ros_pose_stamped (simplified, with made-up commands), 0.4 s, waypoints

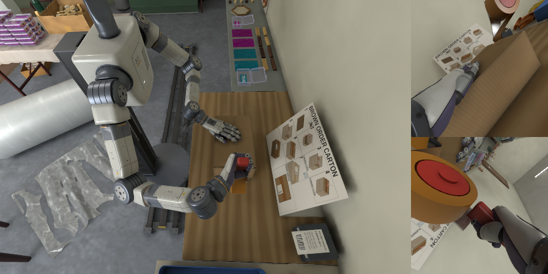R 568 -417 1124, 99 14 -2, -14 99 0, 0, tips 42 72 95, 19 31 80, 6 29 77, -8 25 76, -18 27 78. L 463 -149 858, 38 -19 -90, -81 40 -43, 30, tips 55 -104 74, 27 -143 96, 4 -154 101, -18 -145 97, -40 -123 85. Base. Camera 428 -713 1719, -5 56 -82, 100 2 -5
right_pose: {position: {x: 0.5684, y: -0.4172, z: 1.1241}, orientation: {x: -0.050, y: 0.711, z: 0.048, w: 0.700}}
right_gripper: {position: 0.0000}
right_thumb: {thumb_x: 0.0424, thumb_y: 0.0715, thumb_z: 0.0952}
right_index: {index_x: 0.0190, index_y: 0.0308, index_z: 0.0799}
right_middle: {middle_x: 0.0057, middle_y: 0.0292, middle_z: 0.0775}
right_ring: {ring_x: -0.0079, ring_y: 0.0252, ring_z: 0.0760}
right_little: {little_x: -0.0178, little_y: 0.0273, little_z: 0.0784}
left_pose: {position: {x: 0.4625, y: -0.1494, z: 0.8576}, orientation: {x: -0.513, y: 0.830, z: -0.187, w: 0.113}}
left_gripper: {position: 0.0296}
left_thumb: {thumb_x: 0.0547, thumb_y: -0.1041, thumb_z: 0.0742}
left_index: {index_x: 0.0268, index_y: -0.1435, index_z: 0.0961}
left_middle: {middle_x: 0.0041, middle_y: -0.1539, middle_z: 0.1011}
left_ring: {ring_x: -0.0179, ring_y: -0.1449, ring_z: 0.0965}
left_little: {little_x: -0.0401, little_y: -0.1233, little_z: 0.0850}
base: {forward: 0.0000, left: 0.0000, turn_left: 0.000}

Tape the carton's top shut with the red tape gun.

right_pose: {position: {x: 0.5727, y: -0.3771, z: 1.1291}, orientation: {x: -0.088, y: 0.716, z: 0.001, w: 0.693}}
right_thumb: {thumb_x: 0.0419, thumb_y: 0.0845, thumb_z: 0.0811}
right_index: {index_x: 0.0190, index_y: 0.0308, index_z: 0.0779}
right_middle: {middle_x: 0.0063, middle_y: 0.0308, middle_z: 0.0753}
right_ring: {ring_x: -0.0083, ring_y: 0.0247, ring_z: 0.0758}
right_little: {little_x: -0.0140, little_y: 0.0245, little_z: 0.0714}
left_pose: {position: {x: 0.4588, y: -0.1452, z: 0.8427}, orientation: {x: -0.513, y: 0.837, z: -0.162, w: 0.102}}
left_gripper: {position: 0.0147}
left_thumb: {thumb_x: 0.0532, thumb_y: -0.1040, thumb_z: 0.0753}
left_index: {index_x: 0.0277, index_y: -0.1366, index_z: 0.1032}
left_middle: {middle_x: 0.0061, middle_y: -0.1408, middle_z: 0.1142}
left_ring: {ring_x: -0.0168, ring_y: -0.1406, ring_z: 0.1024}
left_little: {little_x: -0.0401, little_y: -0.1216, little_z: 0.0860}
base: {forward: 0.0000, left: 0.0001, turn_left: -0.001}
